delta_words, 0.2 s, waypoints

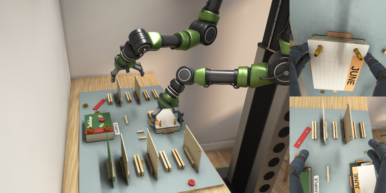R -73 460 1043, 3 81 58, 95 -20 22, 120, tips 0 -69 146, 12 68 146, -12 68 146. L 106 620 899, 0 100 4, -97 0 -23, 105, tips 0 61 145, 12 -61 147, -12 -61 147. Base. Camera 1484, 1 48 88, 100 -1 0

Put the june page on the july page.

R right 0 open 1t500500500i500500500m500500500 L down 2 open 3t500502500i500498500m500498500 B500500500
